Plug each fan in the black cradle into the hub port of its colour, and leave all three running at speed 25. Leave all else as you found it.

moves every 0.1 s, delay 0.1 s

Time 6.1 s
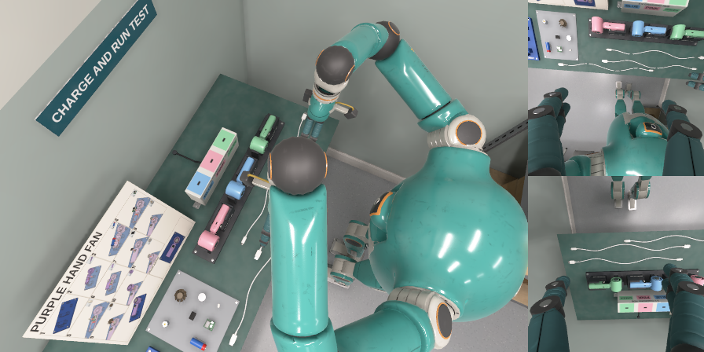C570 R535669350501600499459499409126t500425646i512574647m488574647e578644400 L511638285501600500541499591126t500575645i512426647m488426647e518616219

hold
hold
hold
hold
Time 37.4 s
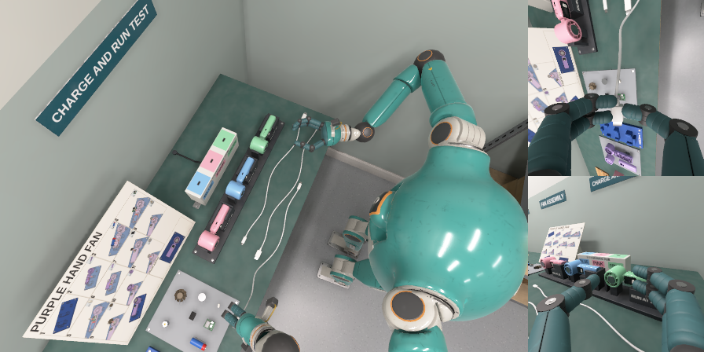C570 R532721370400500496496500600046t500468646i512531647m488531647e640689419 L486699235454587521567549443008t500516629i512493630m488489631e555634164

L510457558502509517500
L510459556501509517500
L510461554500508516500
L511464553500507515500e427535548
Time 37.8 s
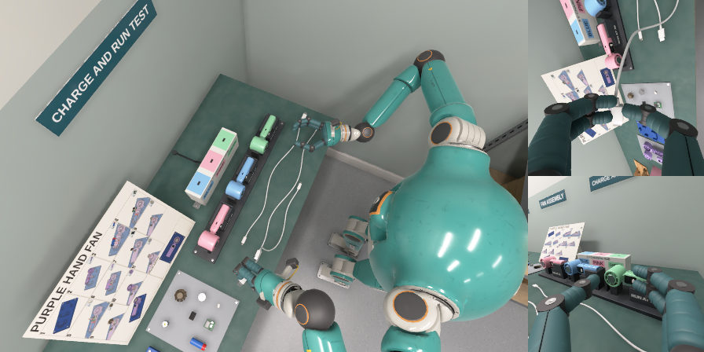C570 R532721370400500496496500600046t500468646i512531647m488531647e640689419 L490680260437572529543563436008t500516629i512493630m488489631e532647171

L511467552499507515500
L513467554497507515500
L514465558497507516500
L515463561497507517500
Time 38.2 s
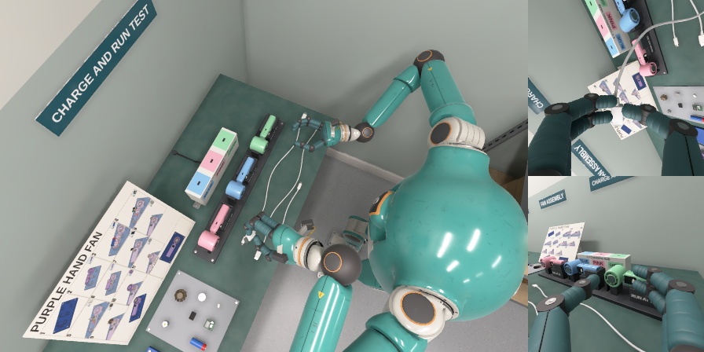C570 R532721370400500496496500600046t500468646i512531647m488531647e640689419 L495664284426558535521569430008t500516629i512493630m488489631e507651202

L515462561496507518500e489464570
Re500500500 L516460560495508519500e508443555
L516458558494507521500e519438546
L515457554493506522500e521451546
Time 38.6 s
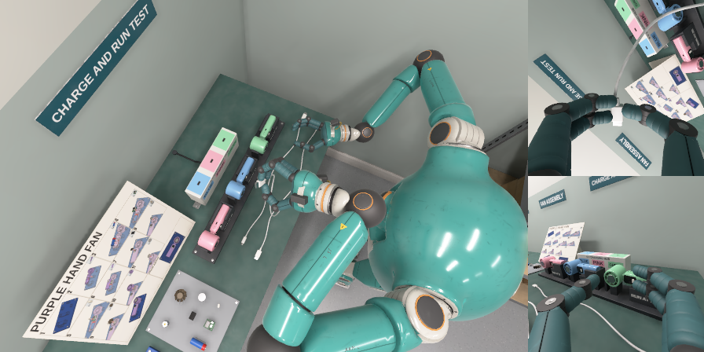C570 R532721370400500496496500600046t500468646i512531647m488531647e640689419 L501646310416538540494566425008t500516629i512493630m488489631e508630230

L512459548492506521500e519469543
L510463538493505519500e517478532
L508466526494503517500
R498500493500502500500 L507470517494502515500
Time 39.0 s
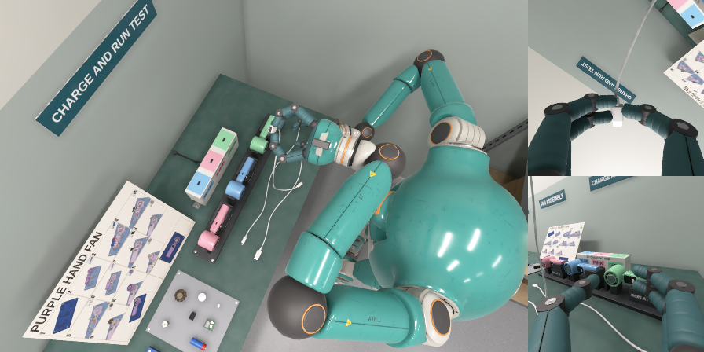C570 R532721370400500496496500600046t500468646i512531647m488531647e640689419 L506628330411515543470551419008t500516629i512493630m488489631e516619245

R494502481499507500500 L505476511495501513500
R489505469499512500500 L503479508495501512500
R486506459500516500500e455567471 L503480507495501511500
R484507454500517500500e448572456 L503479506495500511500
